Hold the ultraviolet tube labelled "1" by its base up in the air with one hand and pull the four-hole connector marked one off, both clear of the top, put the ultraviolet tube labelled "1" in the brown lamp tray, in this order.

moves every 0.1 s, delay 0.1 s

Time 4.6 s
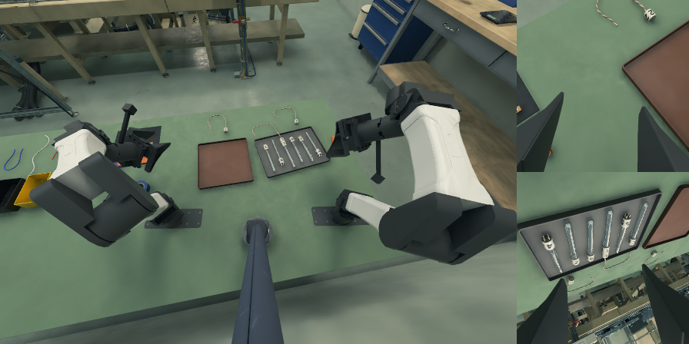C560 R562615336444575535420461454075 L415621355533574558585504447075

hold
R500501510501500495500 L504496502502505504500
R498503526504500489500 L511489504504513511500
R489510541506499482500 L522482509508525518500
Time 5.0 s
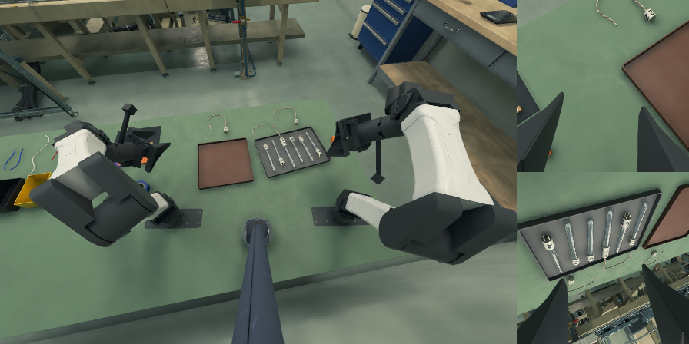C560 R562615336443575535420461454075 L415621355533574558585504447075

R476517555509499477491 L534474515511536525500
R461522565512504477500 L543466521516545530500
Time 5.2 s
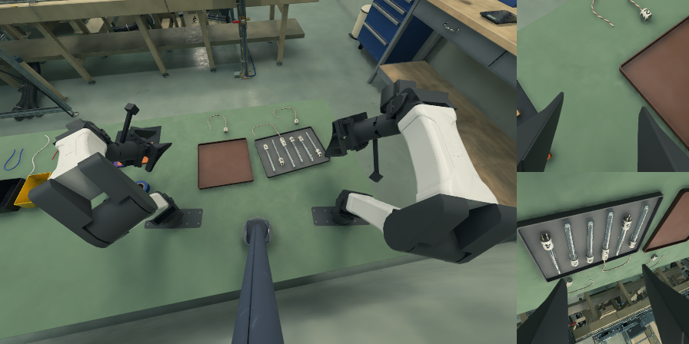C560 R560616337445577533420464451075 L417621356535575557581507442075

R449525570516511479486 L551463526519551533486
R443529570518519483500 L557462529521554534500
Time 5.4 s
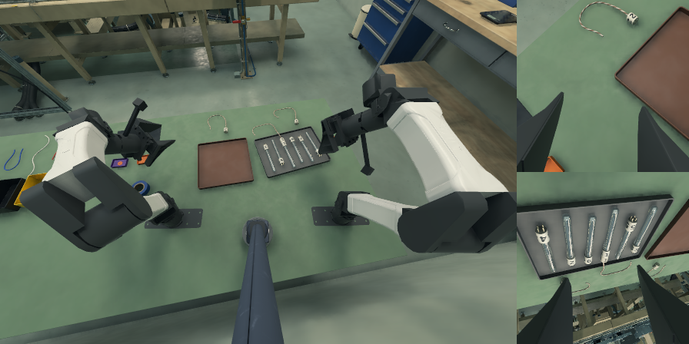C560 R556619342451581531421473445066 L422616358536575556568519429075

R442534567519527488488 L561460531523555534488
R451538559517531491500 L563457533527554533500
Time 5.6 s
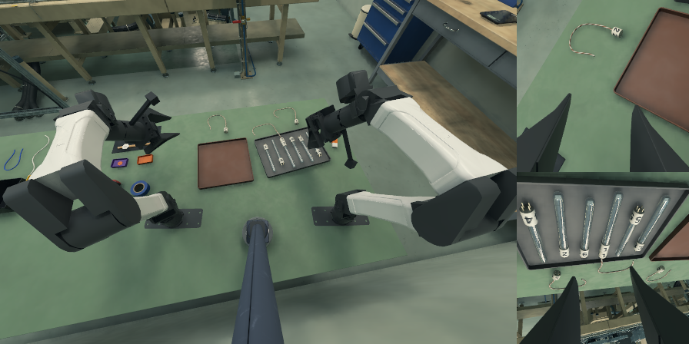C560 R547622350458583536419484443052 L430611362540575553546533418061

R462541551515531494500 L564453535530553532493
R474540539511528495500 L561455534530548529500
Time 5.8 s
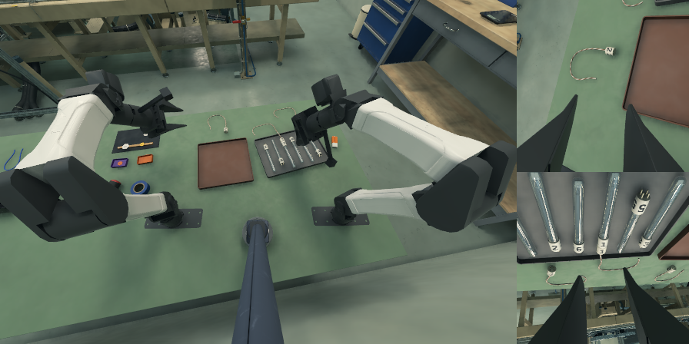C560 R539628356466584543415492449040 L440605366543575550520546413049

R483537527507522496500 L555459532528541524500
R490529517504516497500 L546466527524532519500
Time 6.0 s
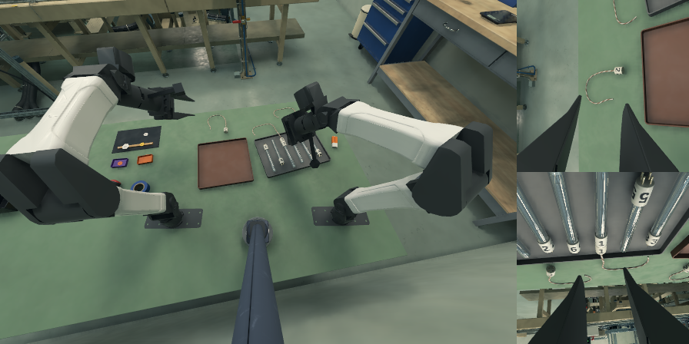C560 R534633361474583550409497458040 L449598370546574549493558419042

L536474523519524514500
L525482517513516510500
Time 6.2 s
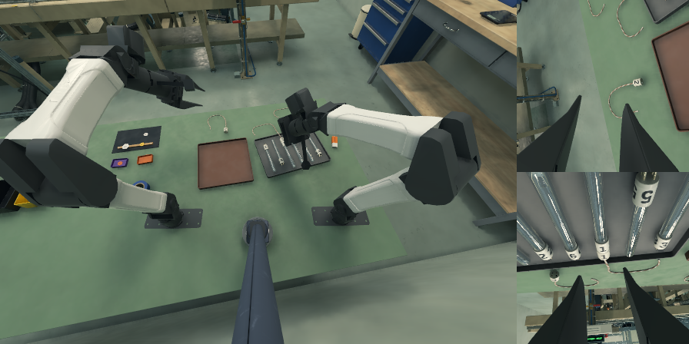C560 R532638363480582553406499465040 L457592374549572550475566429042

R499507504502504500500
L506495508505505505500
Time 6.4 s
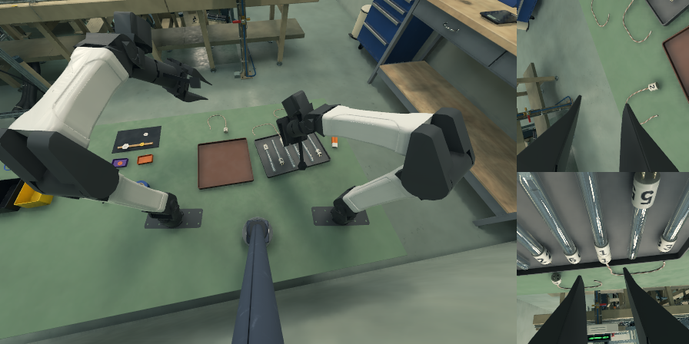C560 R532639364482582554405500468040 L462588377550570550465570437042

hold
hold
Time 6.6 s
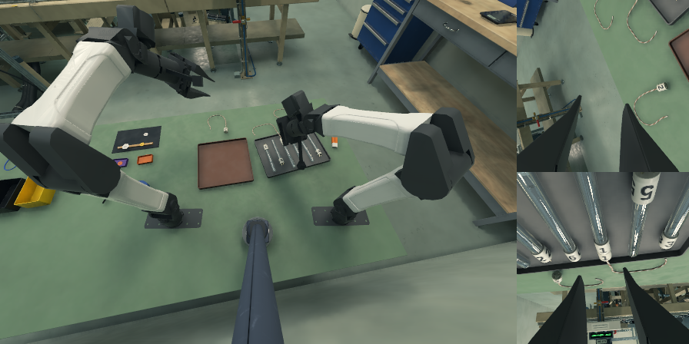C560 R531639365482581556405500469040 L463587378551570550462571440042

R497511505500502502500
R492518513500502506500
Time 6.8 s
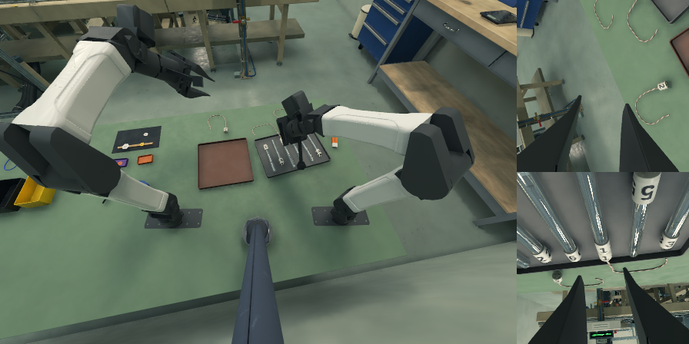C560 R532639365482581556405500469040 L463587378551570551461571441042

R491528519499503508500
R491537520498503508500
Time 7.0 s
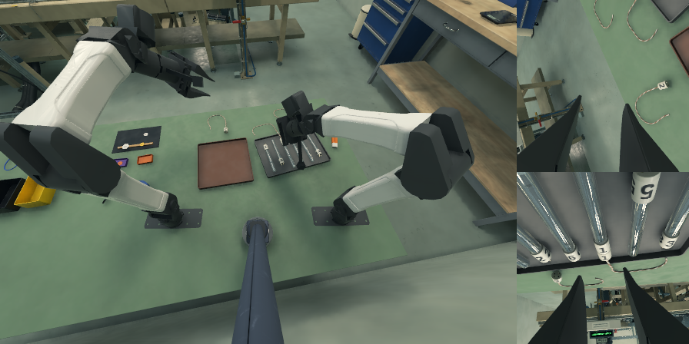C560 R531640366482581556405500470040 L463587378550570551461571441042

R493539518497503507500
R495535513498502504500
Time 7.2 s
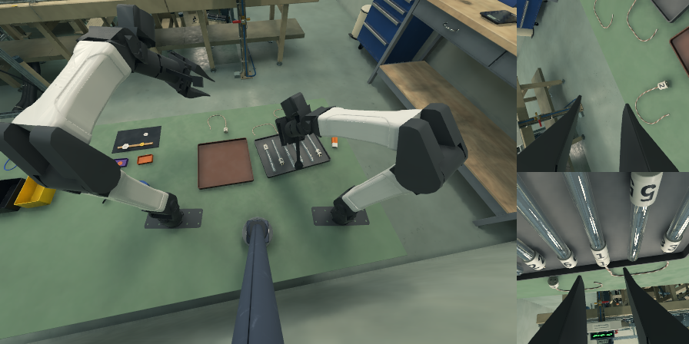C560 R530644368481581555404497471040 L463587378550570551461571441042

R496528508498501503500
R497522505499500502500
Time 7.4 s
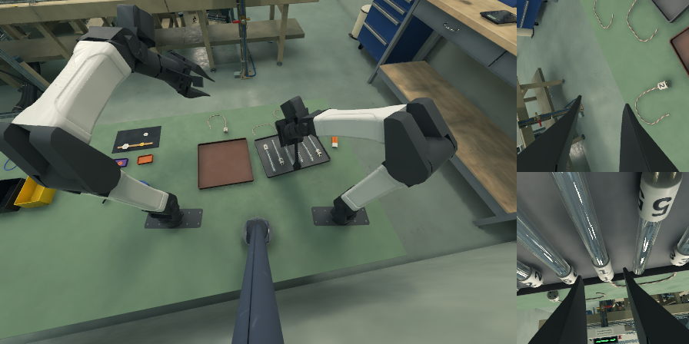C560 R530649370481582554404495472040 L463587378550570551461571441042

R499517503499500501500
hold
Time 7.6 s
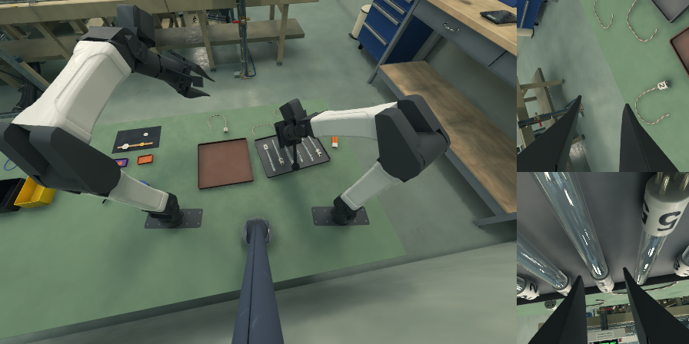C560 R530652370480582553404495472040 L463587378550570551461571441042

R501510500
R501508499499501501460
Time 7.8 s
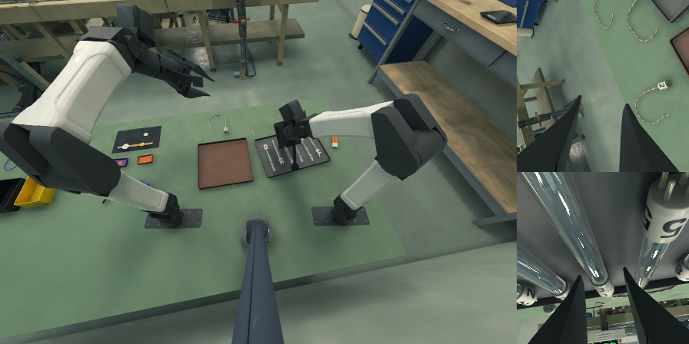C560 R529653371480582553404495472040 L463587378550570551461571441042

hold
hold
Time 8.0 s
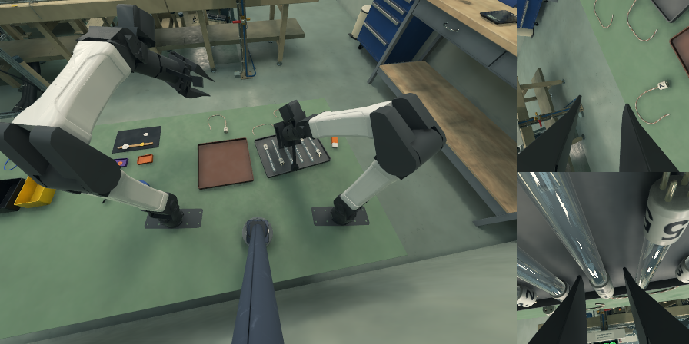C560 R529653371480582553404495472034 L463587378550570551461571441042

hold
hold
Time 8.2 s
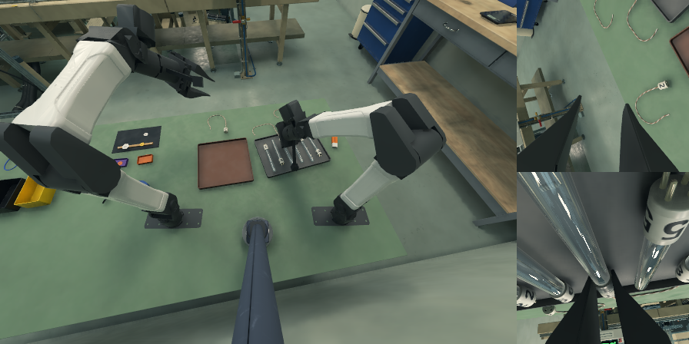C560 R529653371480582553404494472017 L463587378550570551461571441042

hold
R501490500500500501500 L503498499501502501500
R500473501 L505497495501503501500
R500457497499500502500 L510496490501505501500
R498441492496499504500 L514496484500507501500
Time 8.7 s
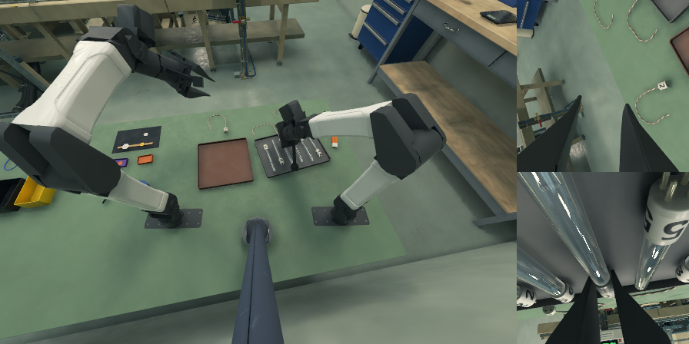C560 R530653371480583553404495472017 L463587378551570550461571441042

R489427486493497509500 L520496479500509501500
R482423477487494514500 L526496475500511500500
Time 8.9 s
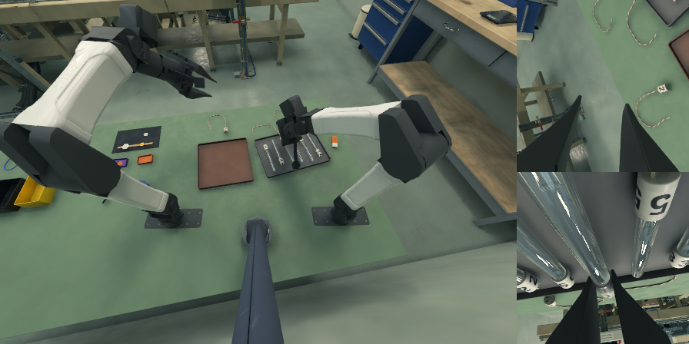C560 R529646371479583552404494472017 L465587377552570549459571442042

R476429470482492518500 L534491471501514500500
R471436467478490520500 L542487469503517499500
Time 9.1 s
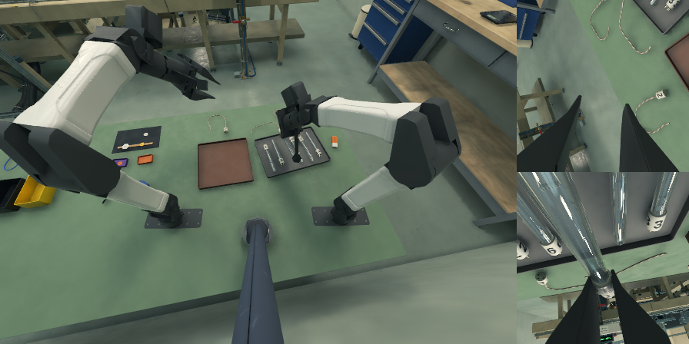C560 R526635371473582551406488469017 L469587374554570546456570444042

R468441467477489521500 L550489473504517499500
R465443470478489522500 L555492478505517498500
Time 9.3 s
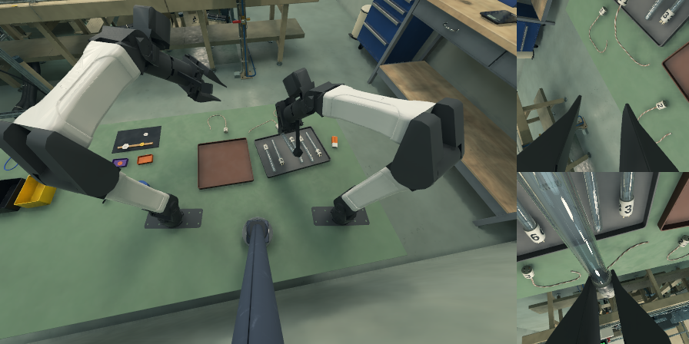C560 R523627368464582544408478466017 L474587371557570542453570447042

R464443475480490522500 L555500483504514499500
R465447479482491521500 L552509489503511500500
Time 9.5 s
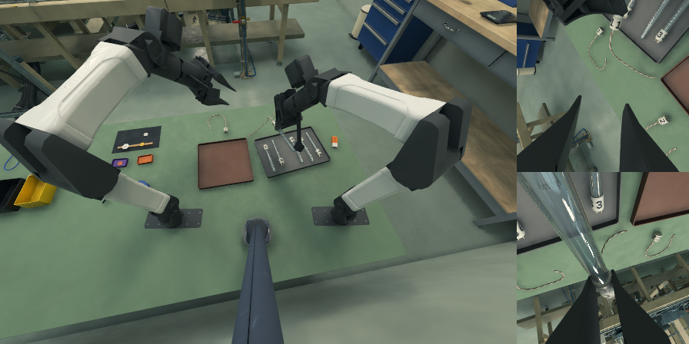C560 R518618365455581537413468464017 L481587366561570537448571452042

R470454483484492518500 L544517499
R475461487487494515500 L535523505500502501500
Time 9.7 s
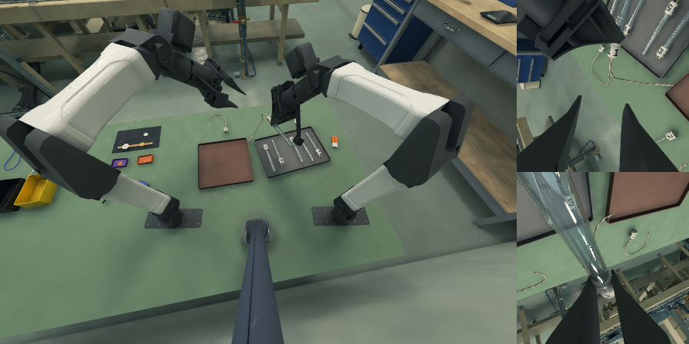C560 R514611364446579530418458462017 L489587363564569534446572457042

R481469491490496512500 L525526507499500501500
R486477495493497509500 L517526506498499502500
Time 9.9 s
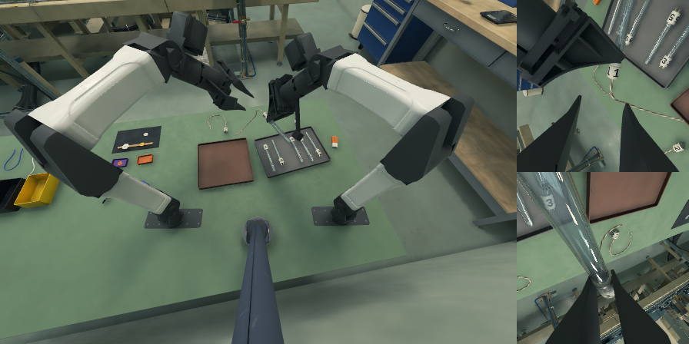C560 R510606363440576525422451461017 L493589362565569532444572459042

R491485497 L511521505
hold
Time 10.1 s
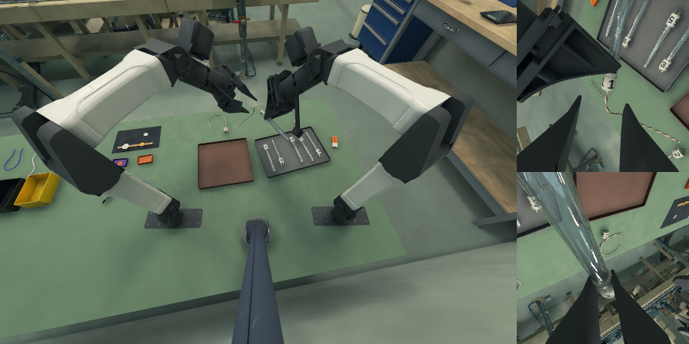C560 R508603362437574523424448461017 L495592363565570531444571458042

hold
hold
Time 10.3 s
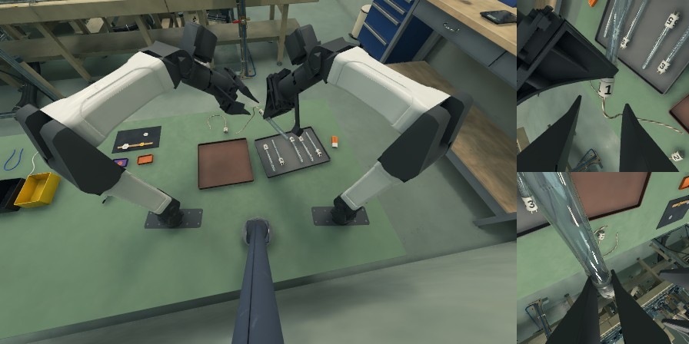C560 R508602362436574522425446461017 L496593363565570531444571458042

hold
hold
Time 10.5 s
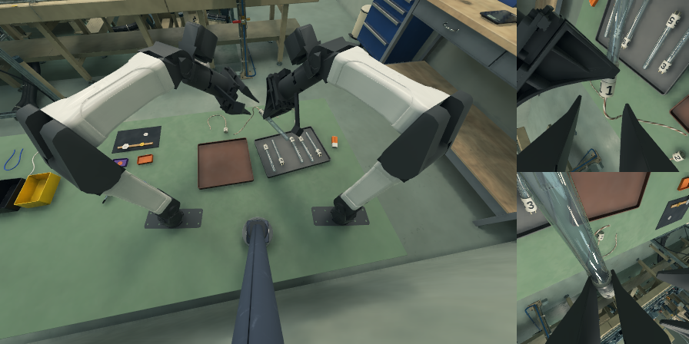C560 R508602361436574521425446461017 L496593363565570532444571458042

hold
hold
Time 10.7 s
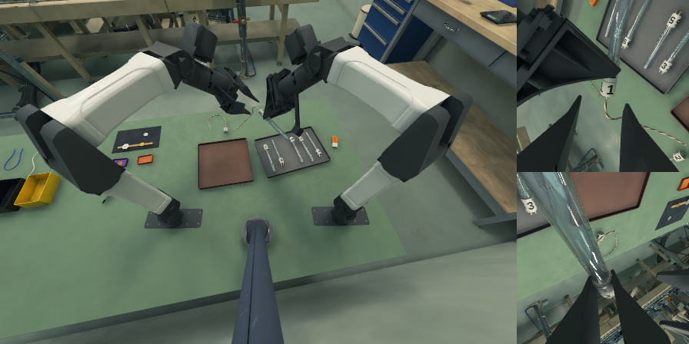C560 R508602361436574521425446461017 L496593363565569532444571458042

hold
hold
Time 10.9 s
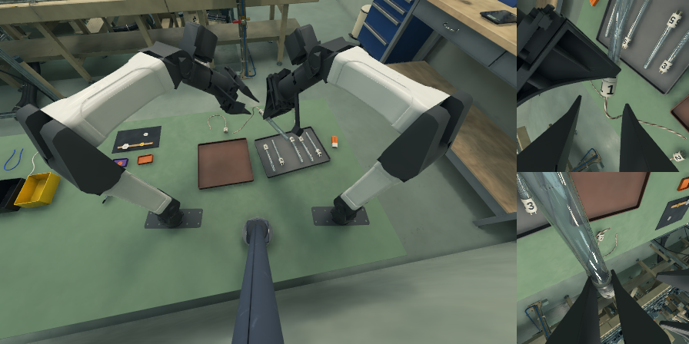C560 R508602361436574521425446461017 L496593363565569532444571458042

hold
hold
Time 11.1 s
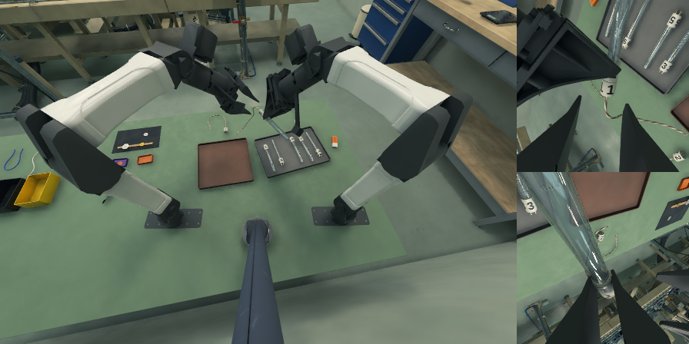C560 R508602361436574521425446461017 L496593363565569532444571458042

hold
L507514508496498497500
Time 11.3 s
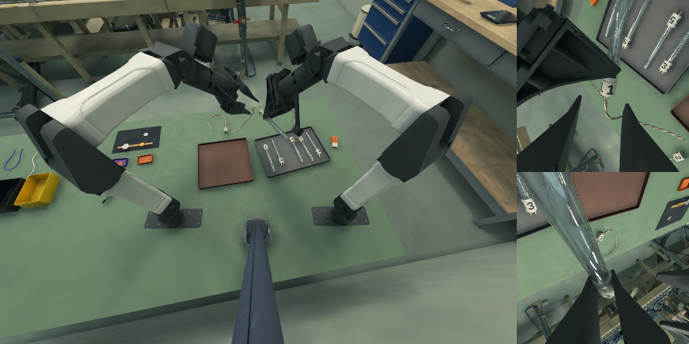C560 R508602361436574521425446461017 L496593363565569532444571458042

L512521513494497494500
L517530516492497493500
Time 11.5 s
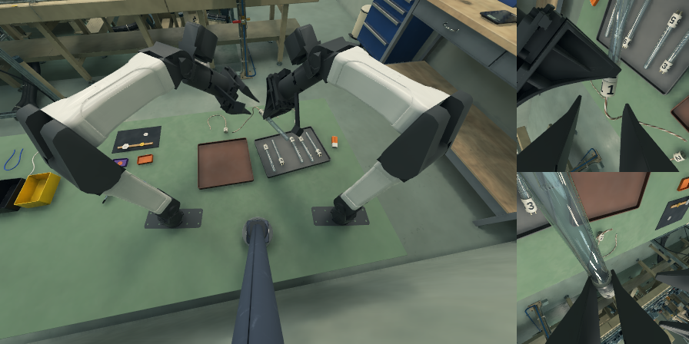C560 R508602361436574521425446461017 L497593363565569532444572458042

L520536515492497494500
L520535514493498496500
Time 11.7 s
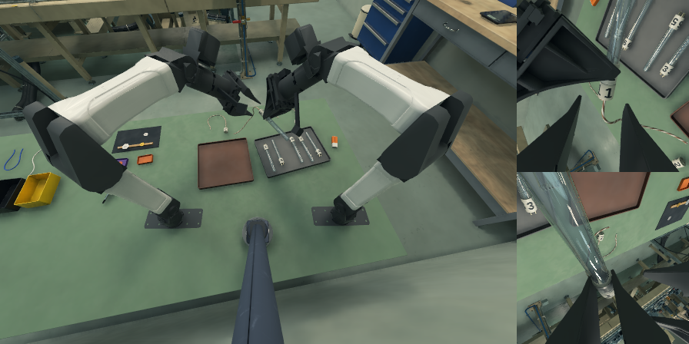C560 R508602361436574521425446461017 L498597365565569531446571455042

L518530512496498498500
L516522509498499499500
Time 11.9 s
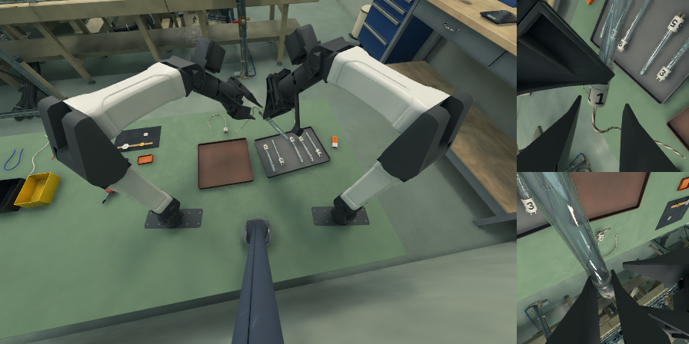C560 R508602361436574521425446461017 L500602367565570529447570451042

L515518505499500500500
hold
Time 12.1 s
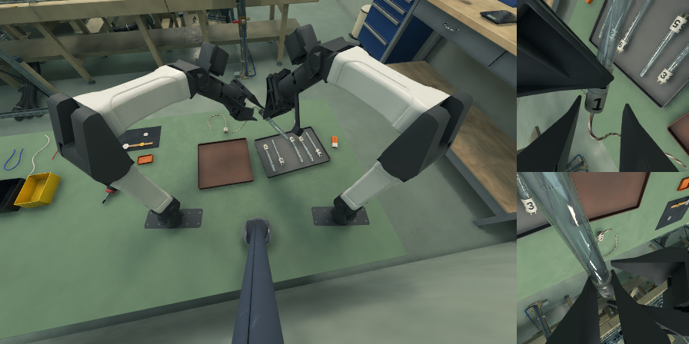C560 R508602361436574521425446461017 L502604368566570529448570451042

hold
hold
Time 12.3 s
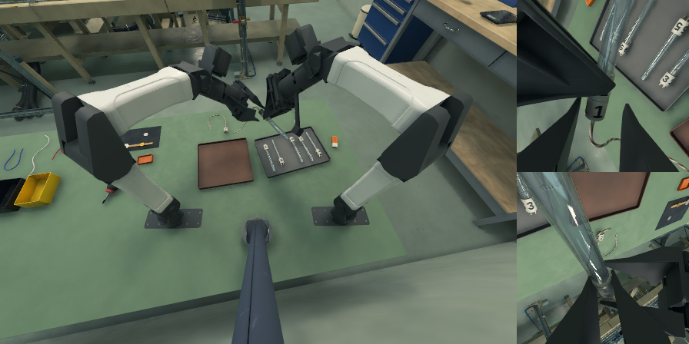C560 R508602361436574521425446461017 L503605368566569528448570452042

hold
L502506502498499501500
L502503502497499502500
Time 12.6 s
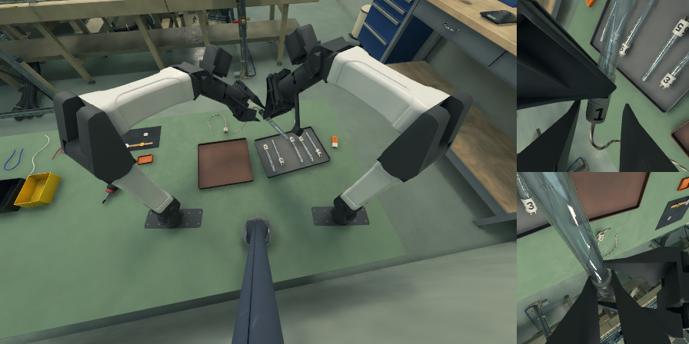C560 R508602361436574521425446461017 L504605368566569528448570452042

L503501503
L503499504498499502460
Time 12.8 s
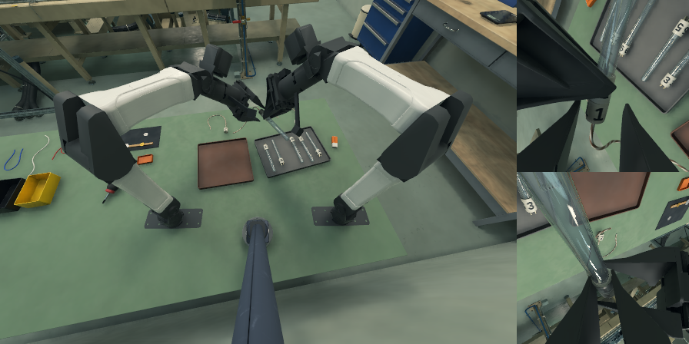C560 R508602361436574521425446461017 L504605368566569528448570452042

L504497504498499501460
L503497503499499501462
